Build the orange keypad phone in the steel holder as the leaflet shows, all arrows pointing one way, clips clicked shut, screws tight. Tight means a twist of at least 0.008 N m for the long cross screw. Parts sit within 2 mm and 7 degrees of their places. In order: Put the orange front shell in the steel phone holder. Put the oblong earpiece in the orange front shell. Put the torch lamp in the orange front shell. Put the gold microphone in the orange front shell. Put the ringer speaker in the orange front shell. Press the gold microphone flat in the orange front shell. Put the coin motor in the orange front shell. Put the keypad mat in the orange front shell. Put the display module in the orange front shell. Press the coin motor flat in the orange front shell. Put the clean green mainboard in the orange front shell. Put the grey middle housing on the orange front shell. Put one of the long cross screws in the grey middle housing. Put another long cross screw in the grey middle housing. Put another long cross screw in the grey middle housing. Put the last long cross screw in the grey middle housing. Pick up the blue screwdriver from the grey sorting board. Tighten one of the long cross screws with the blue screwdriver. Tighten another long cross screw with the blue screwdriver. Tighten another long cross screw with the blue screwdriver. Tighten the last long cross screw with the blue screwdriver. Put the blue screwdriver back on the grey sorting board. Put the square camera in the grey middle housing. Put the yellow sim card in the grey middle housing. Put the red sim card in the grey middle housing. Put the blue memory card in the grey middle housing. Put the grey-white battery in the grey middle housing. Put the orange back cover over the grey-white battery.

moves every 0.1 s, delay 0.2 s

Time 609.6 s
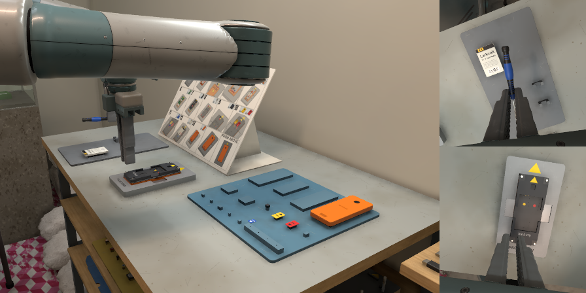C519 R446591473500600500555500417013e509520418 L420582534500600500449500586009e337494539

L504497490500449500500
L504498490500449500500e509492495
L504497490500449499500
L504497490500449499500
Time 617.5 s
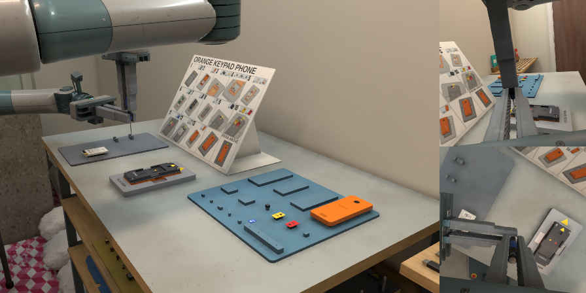C519 R441566503500600500582500443013e498505440 L443571502582505444444500417009e303566531

hold
L500499499500500500519
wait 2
L499499499
L495499502
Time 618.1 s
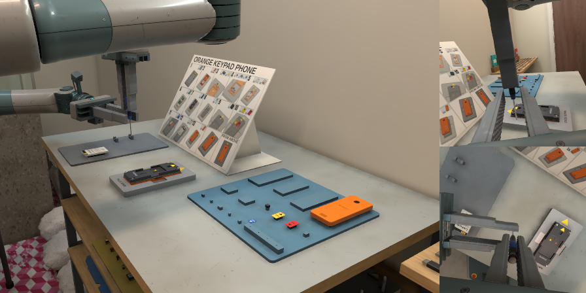C519 R441566503500600500582500443013e498505440 L443571502582505444444500417028e303566531

L488498507
L480498512
L474497516e479506495
L476498515
L485498509
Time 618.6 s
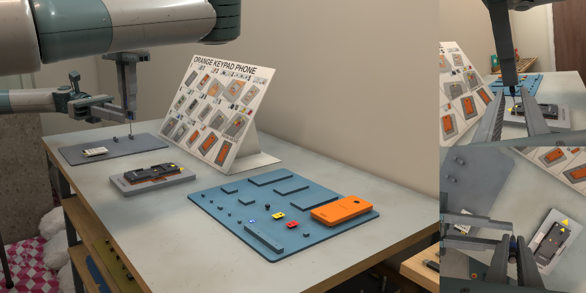C519 R441566503500600500582500443013e498505440 L439571505583505444444500417028e297566531

L494499503
hold
hold
hold
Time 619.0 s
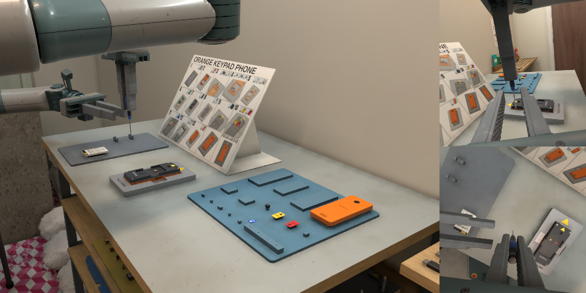C519 R441566503500600500582500443013e498505440 L434571508582505444444500417028e294567530

R509501494500495500500 L499499499
R519504489500489500500
R532506482500478500500e517505473
R540508478501469500500e521505464
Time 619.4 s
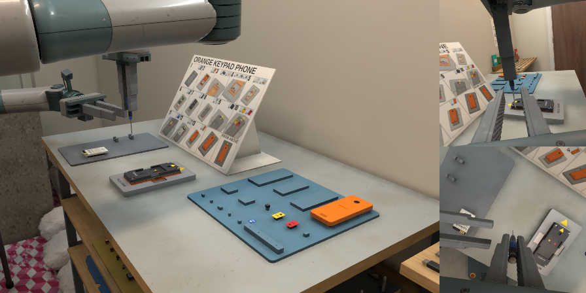C519 R444567502500600500585500448013e499505438 L433571509582505444444500417028e294568530

R547509474501462500500
R549511473500459500500
R544514475500461499500
R535517480500466499500 L501500498500500500496
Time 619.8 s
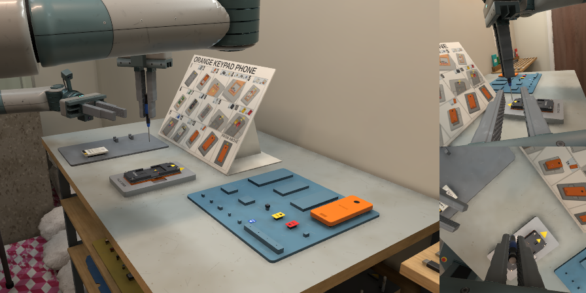C519 R459570494499600501599501487013e507508423 L434571508582505444444500417028e294568530

R521519487500476499500 L506503492501500500500
R510518494499486499500 L512507483501501501491
R503513498 L520512472503503503500
R500506499500498500500 L525517465505505506493
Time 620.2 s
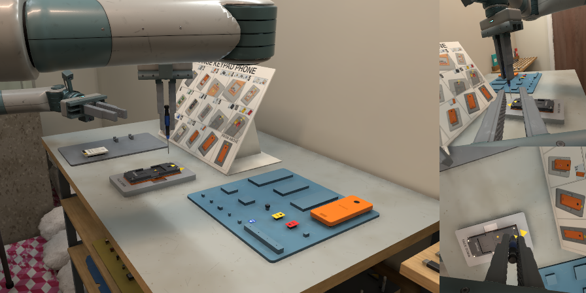C519 R469577489500600500598500520013e511512415 L436572506582506443443500418015e296568529

L530521458508508508500
L533523454509509510494
L534525453509509511500
L532526454509509511500e556477505
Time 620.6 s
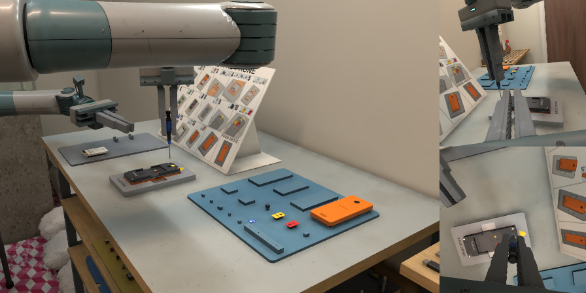C519 R469578489500600500598500522013e511513415 L444578495578514439438501422000e305567531

L527527461509508510500
R499499500 L522526468507507508500
L515523478505504505500
L510519486
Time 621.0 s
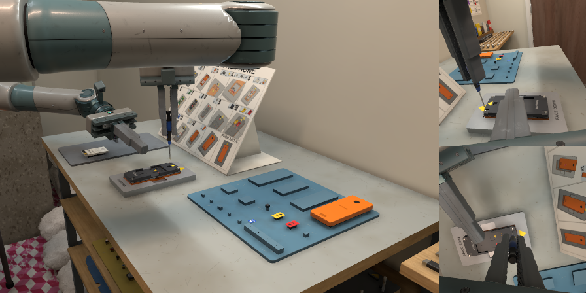C519 R469578489500600500598500522013e511513414 L457589478567531433429500430000e327559532

L504511492
L501505497
hold
hold
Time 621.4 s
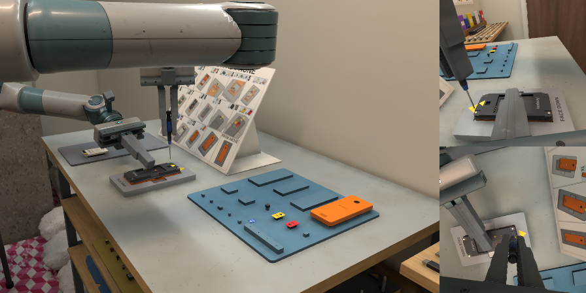C519 R469578489500600500598500522013e511513415 L460594475565534432428500431000e332560530

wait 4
R498498500
hold
hold
L498501500
L498503500
L498504500
L499504500
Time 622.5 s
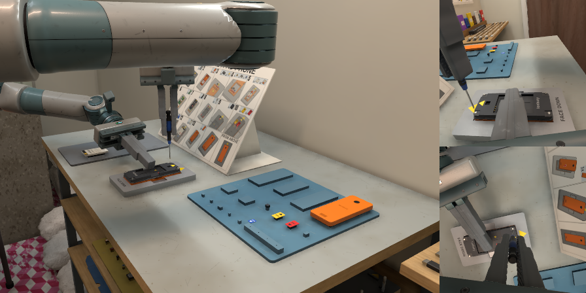C519 R469578489500600500598500522013e511513415 L460594475565534432428500431000e332561530

L499504499
L499504499
hold
L498502500
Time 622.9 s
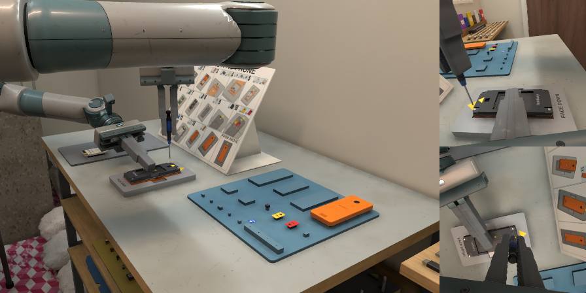C519 R469578489500600500598500522013e511513415 L460596475565534432428500431000e332562530

hold
hold
R499503500500492499500
R499506500500490499500
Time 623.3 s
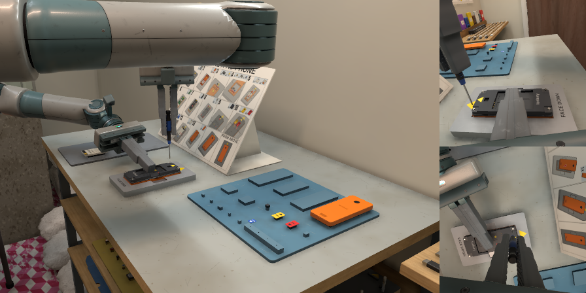C519 R469578489500600500598500522013e511513415 L460596475565534432428500431000e332562529

R498507500500510500500
R498505500500539500500
R498503500500560500500e499501503
R498501500500567500500
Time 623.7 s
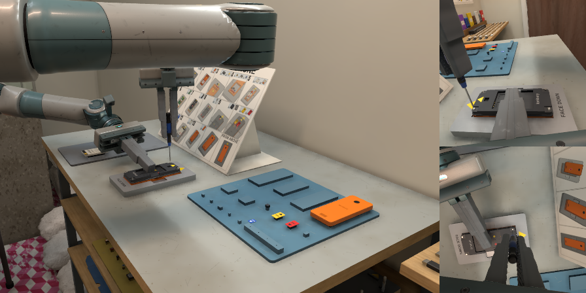C519 R469580489500600500598500519013e511514415 L460596475565533432428500431000e332563529

R498501500500569500500
R498501500500570500500
R498501500500570500500
R498501500501570500500e500502500
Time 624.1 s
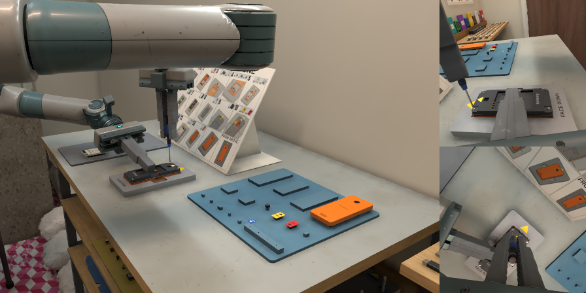C519 R469581489500600500582499443013e510514416 L460596475565533432428500431000e332563529

R498501500501570500500
R498501500501570501500
R499501500501570501500
R499501500501570501500e500500500
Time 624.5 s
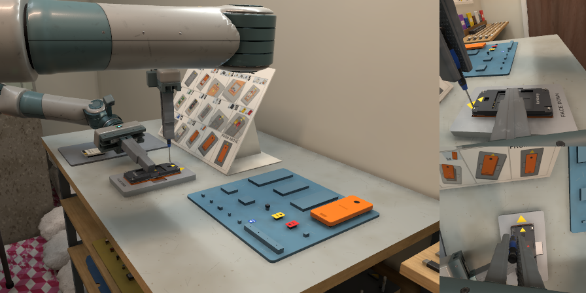C519 R469581489501600500522500402013e510514416 L460596475565534432428500431000e332562529

R498501501500570500500
R498501501500570500500
R499501501500570500500
R499501500501570500500
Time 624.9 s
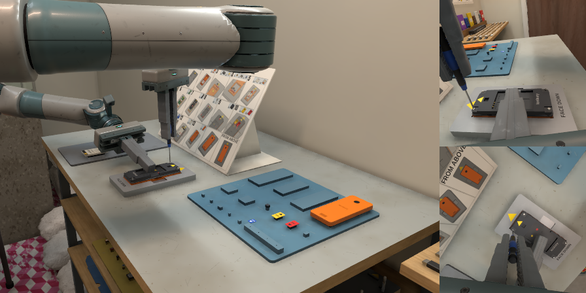C519 R469581489500600500433500426013e510514416 L460596475565533432428500431000e332563529

R499501500501570500500
R499501500501570500500e500500500
R499501500501570500500
R499501500501570500500
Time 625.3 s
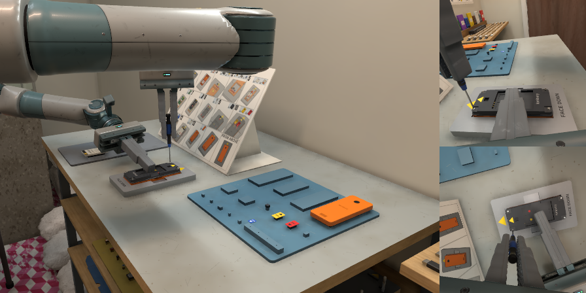C519 R469581489500600499400500502013e510515416 L460596475565534432428500431000e332563529

R499501500501570499500
R499501500500570500500
R499501500500570500500
R499501500501570500500
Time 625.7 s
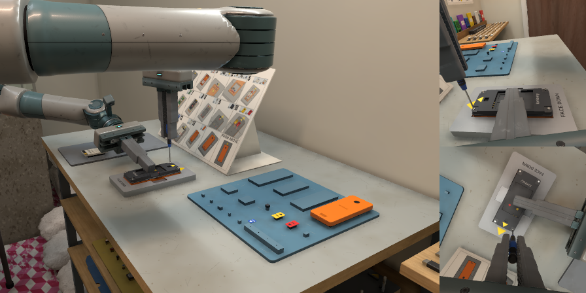C519 R469581489500600500435500576013e510515415 L460596475565534432428500431000e332563529

R499501500501570499500e500501500
R499501499500570499500
R499501500500569500500
R499501500500553500500
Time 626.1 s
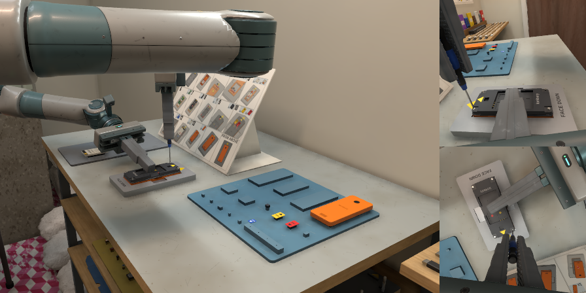C519 R469581489500600500514500599013e510516415 L459596475565534432428500431000e332562529

R499501500500530500500
hold
hold
hold
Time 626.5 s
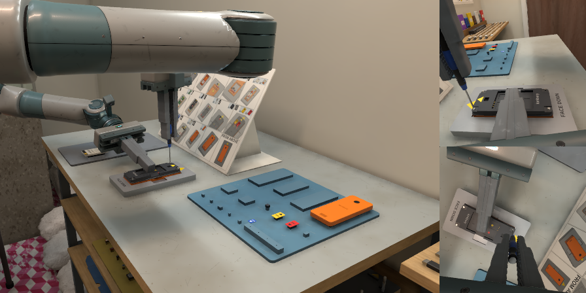C519 R469581489500600500566501575013e510516415 L460596475565534432428500431000e332562529

R499497500501476500500
R499494500501453500500e500493501
R499493500501435500500
R499495500500431499500
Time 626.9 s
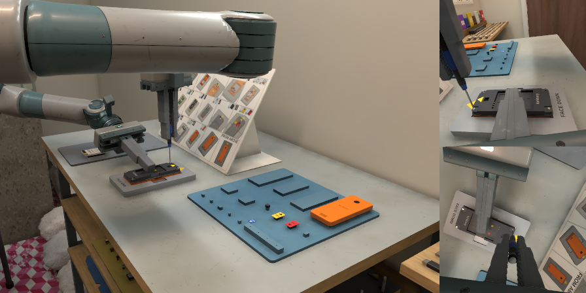C519 R469580489500600500555500583013e511516415 L460596475565533432428500431000e332563529

R499497500500430499500
R498499500500430500500
R498499500500431500500
R498499500500431500500e499500502
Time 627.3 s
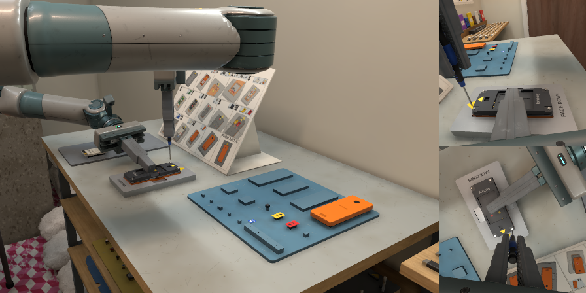C519 R469579489500600500475500597013e510515415 L460596475565534432428500431000e332563530

R499499500500430500500
R498499500500430500500
R498500499500430500500
R498499500500430500500e500499501
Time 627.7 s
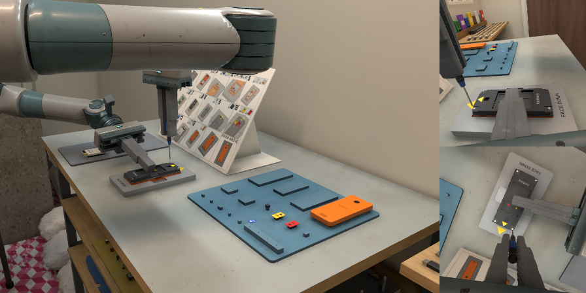C519 R469579489500600500417500555013e510515415 L460596475565534432428500431000e332562529

R499499500500430500500
R499499500500430500500
R498498499500431500500
R498498499500431500500
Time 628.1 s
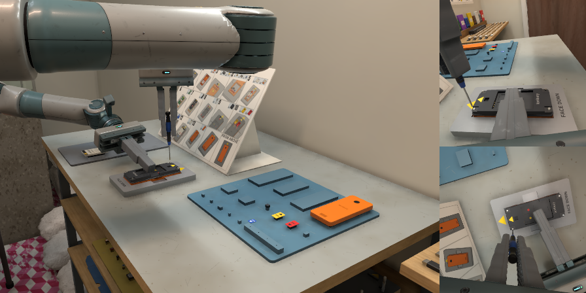C519 R469579489500600500407500463013e510514415 L460596475565533432428500431000e332562529

R498499499500430500500e500497501
R499499499500430500500
R499499499500430500500
R499499499500430500500
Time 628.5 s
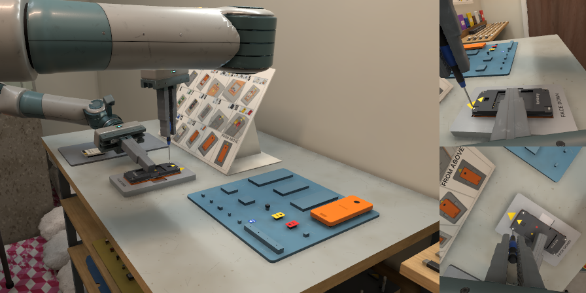C519 R469579489500600500466500406013e510514415 L460596475565533432428500431000e332563529

R499499499500430500500
R500499499500430499500
R500499499500431499500e499497503
R499499499500431499500
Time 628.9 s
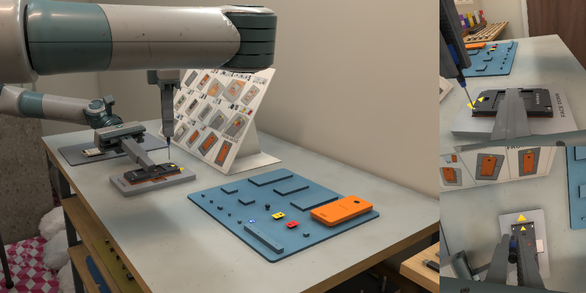C519 R469579489500600500548501412013e511514415 L460596475565534432428500431000e332563529

R499499500500430500500
R499500500500430500500
R500502500500432500500
R500504499500464499500
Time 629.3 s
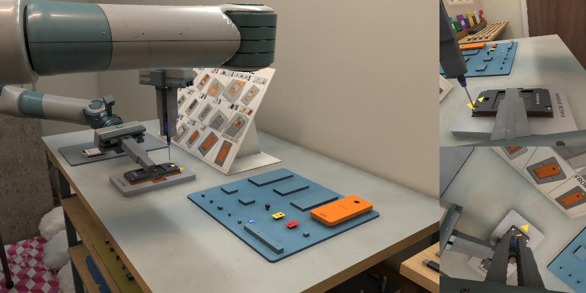C519 R469579489500600500598500478013e511514415 L460596475565533432428500431000e332563530

R499505499500510499500e499502502
R498504499500548500500e499502502
R498502500500565500500e499499503
R498501500500569500500
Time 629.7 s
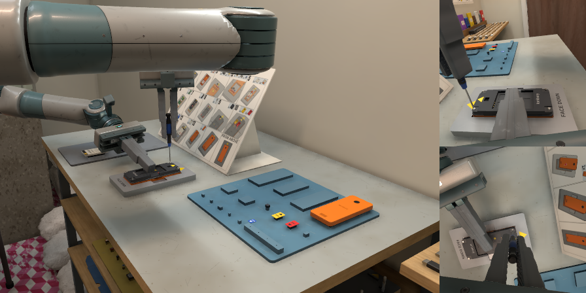C519 R469581489500600500600500507013e511515415 L460596475565534432428500431000e332562529

R498500500500569500500
R498500500500569501500
R498500500500569501500
R498500500501570501500
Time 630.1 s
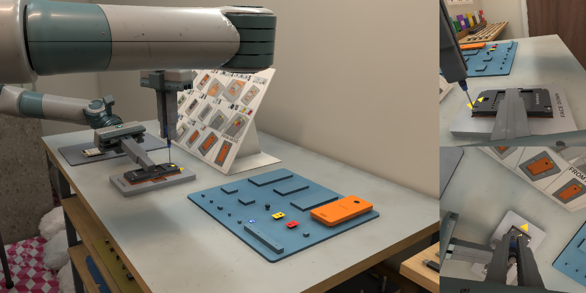C519 R469581489501600500579499439013e510515415 L460596475565533432428500431000e332563529

R498500500500570500500e499500503
R498500500500570500500
R498500501500570500500
R498500500501570500500
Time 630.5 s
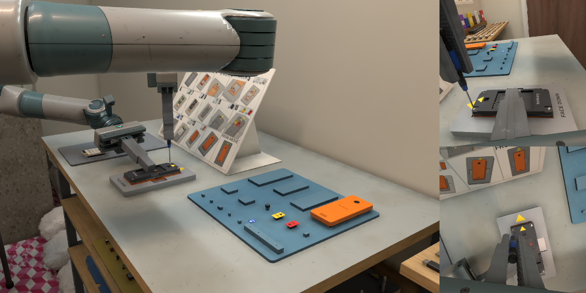C519 R469581489500600500496500400013e510515416 L460596475565534432428500431000e332563530

R499500500501570500500
R499500500501569500500
R499500501501569501500e500500500
R499500501501570500500
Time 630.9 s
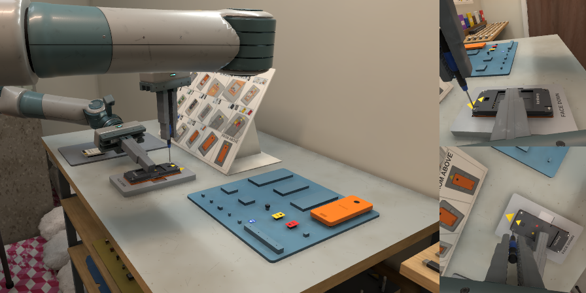C519 R469581489501600500422500437013e510516416 L460596475565534432428500431000e332563530

R499500501501570500500
R499500500501570500500
R499500500501570500500
R499500500501570500500
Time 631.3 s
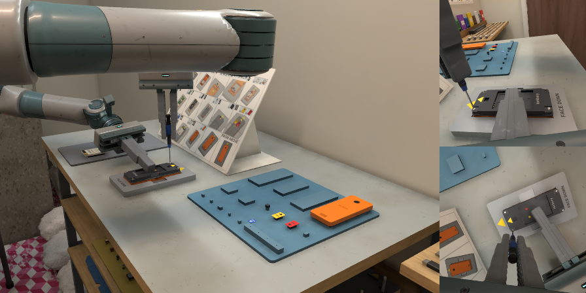C519 R469581489500600500400500506013e510516416 L460596475565534432428500431000e332563530

R499500500500570500500
R499500500500569500500e499502502
R499500500500555500500
R499500500500532499500
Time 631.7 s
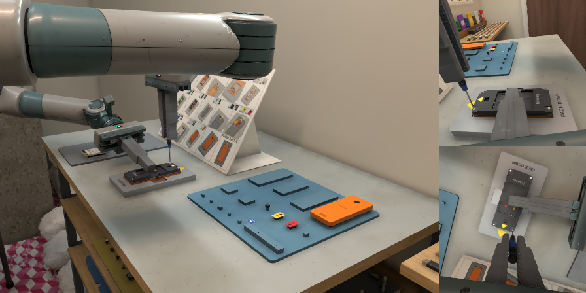C519 R469581489500600500447500585013e510517415 L460596475565534432428500431000e332563529

hold
hold
R499500500501500500500
hold
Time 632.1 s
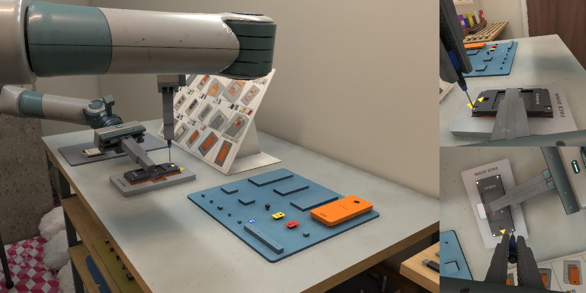C519 R469581489500600499484501599013e510517416 L459596475565534432428500431000e332563529

hold
R499500500500503500500
R499500500500523500500
R499500500500546500500
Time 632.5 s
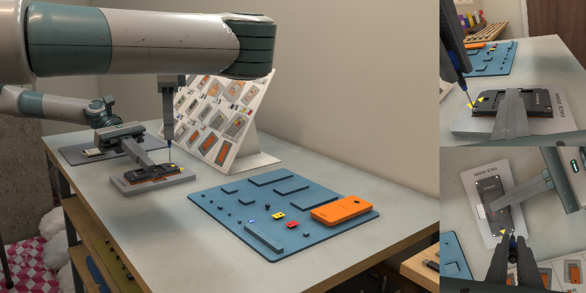C519 R469581489500600500484500599013e510517415 L460596475565534432428500431000e332563529

R499500499501562499500e500500500
R499500499501565499500
R499497499500531500500
R499493500500486500500
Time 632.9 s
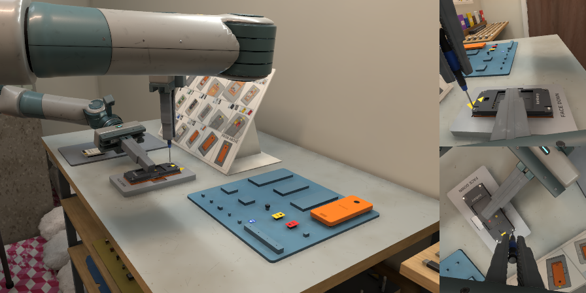C519 R469581489500600500537500593013e510517415 L460596475565534432428500431000e332562529

R499492500500449500500
R499494500500434500500
R499497500500431500500e499496503
R499498501500431500500
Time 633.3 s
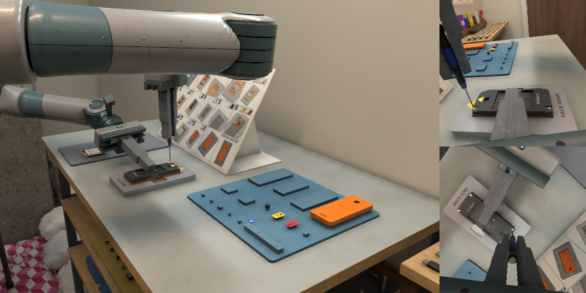C519 R469579489500600500522500598013e510517415 L460596475565533432428500431000e332562529

R498499501500430500500
R498499500500430500500
R498499500500430500500
R499499499500430500500
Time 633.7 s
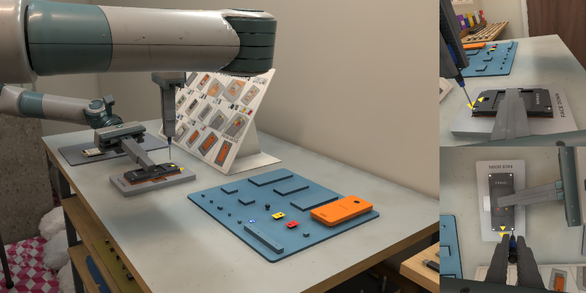C519 R469579489500600500441500581013e510516416 L460596475565533432428500431000e332563529

R498500499500430500500e500497501
R498499499500430500500
R498499500500431500500
R499498500500431500500
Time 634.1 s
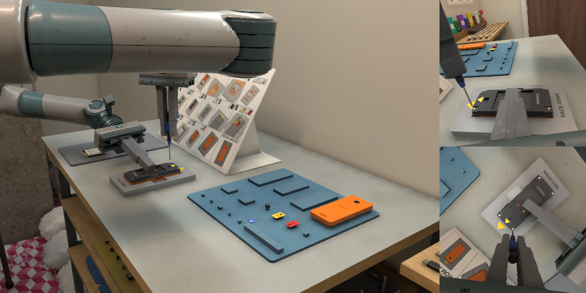C519 R469579489500600500400500509013e510515416 L460596475565533432428500431000e332563530

R499499500500430500500
R499499499500430500500
R499499499500430500500e500500500
R499499499500430500500
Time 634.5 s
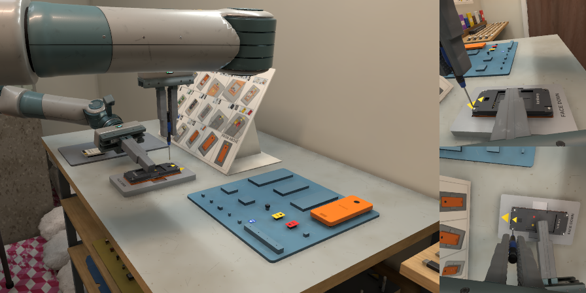C519 R469579489500600500420500440013e510515416 L460596475565534432428500431000e332563530

R499499499500430500500
R498499499500431500500
R499499499500431500500e499499502
R499499499500430500500
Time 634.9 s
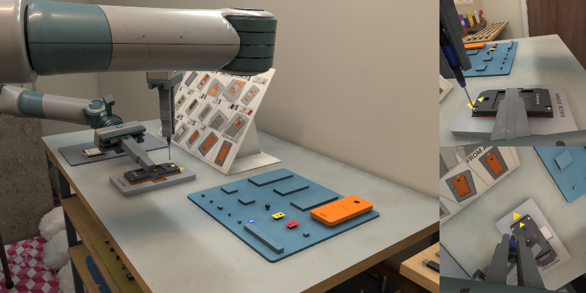C519 R469579489500600500504500400013e511515415 L460596475565534432428500431000e332562529

R499499499500430500500
R499500499500430500500
R499499500500430499500
R500500500500430499500e499499503
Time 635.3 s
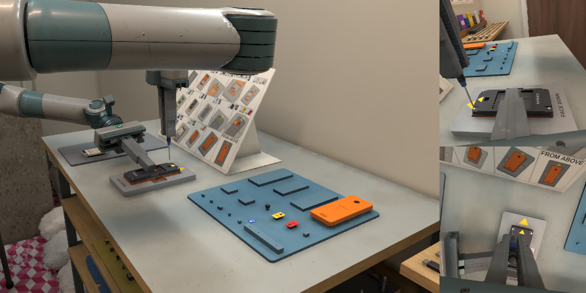C519 R469579489499600500577501436013e511515415 L460596475565534432428500431000e332562529

R499502500500430499500
R499503499500456500500
R499504500500501500500
R499504500500542500500
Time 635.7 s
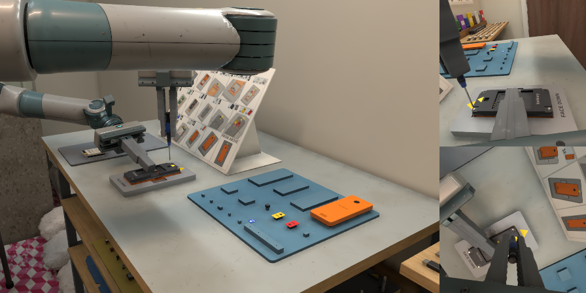C519 R469580489500600500599500515013e511515415 L460596475565533432428500431000e332562529

R498502500500563500500e499500503
R498501500500568500500
R498501500500570500500
R498501500500570500500
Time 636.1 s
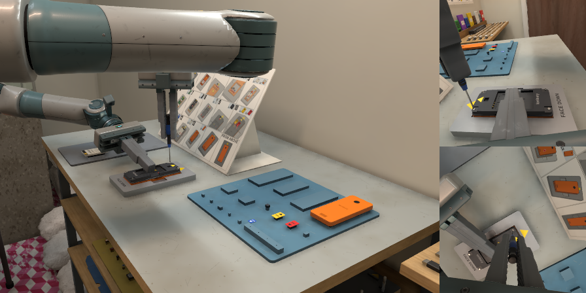C519 R469581489500600500598500481013e510516415 L460596475565534432428500431000e332562529

R498501500500570500500
R498501500501570500500
R498501500501570500500e500502500
R498501500501571500500
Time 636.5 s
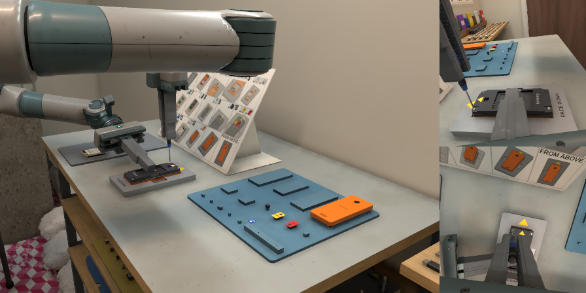C519 R469581489501600500542499409013e510516416 L460596475565534432428500431000e332563529

R499501500501571501500
R499501500501570501500
R499501501501570501500e500502500
R499501501500570500500
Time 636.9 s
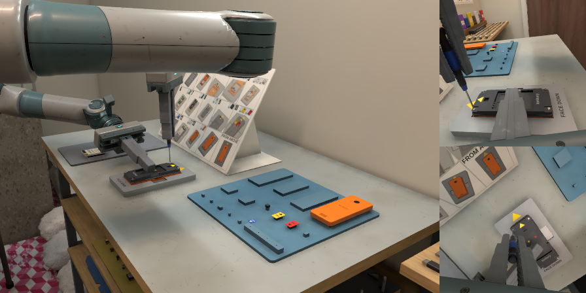C519 R469581489500600500459500409013e510517415 L460596475565534432428500431000e332562529

R499501501500570500500
R499501500501570500500
R499501500501570500500
R499501500501570500500
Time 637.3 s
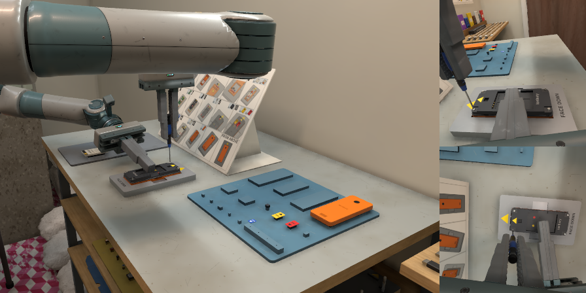C519 R469581489500600499408500460013e510517416 L460596475565534432428500431000e332563529

R499501500500556500500e499502502
R499501500500533499500
hold
hold
